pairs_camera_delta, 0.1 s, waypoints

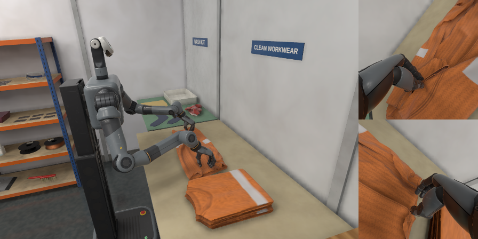R 149 257 1269, 3 93 37, 97 -12 22, 34, tips 17 21 123, 26 72 125, 6 72 125, -15 72 121. L 74 99 1678, -1 92 38, -99 -8 15, 0, tips 16 -36 125, 24 -50 125, 6 -50 126, -13 -48 121. Base. Camera 791, -6 -92 -38

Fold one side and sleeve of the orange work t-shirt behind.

R: position x=+0 y=+0 z=+0 grip=+1 thumb thumb_x=+0 thumb_y=+0 thumb_z=+0 index index_x=+0 index_y=+1 index_z=+0 middle middle_x=+0 middle_y=+0 middle_z=+0 ring ring_x=+0 ring_y=+0 ring_z=+0 | L: position x=-21 y=-17 z=-7 thumb thumb_x=+2 thumb_y=-19 thumb_z=-6 index index_x=-1 index_y=+7 index_z=-3 middle middle_x=+0 middle_y=+6 middle_z=-3 ring ring_x=+0 ring_y=+0 ring_z=+0 | base forward=+0 left=+0 turn_left=+0.0
